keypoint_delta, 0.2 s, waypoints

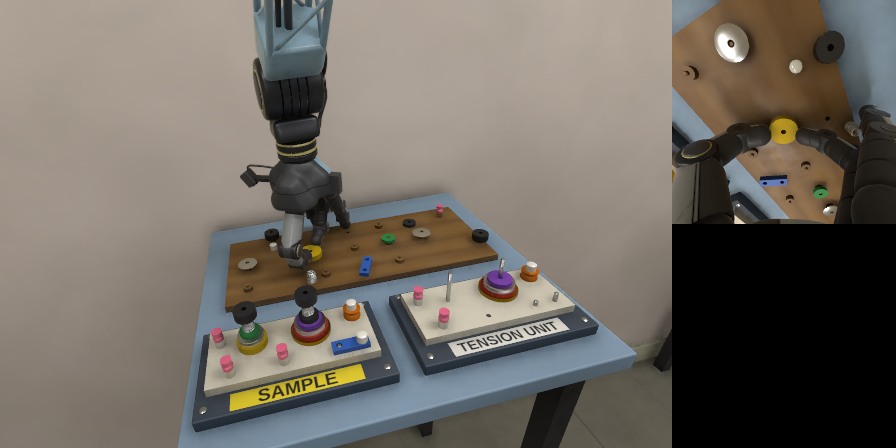R -72 359 533, 0 100 3, 31 -2 95, 29, tips 0 -28 158, 30 104 172, 0 24 160, -30 106 171. Base. Camera 382, -4 50 87, 100 8 0

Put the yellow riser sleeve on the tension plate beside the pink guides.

R500497500504501514495501486t500504498i500498501m500493497r500495502
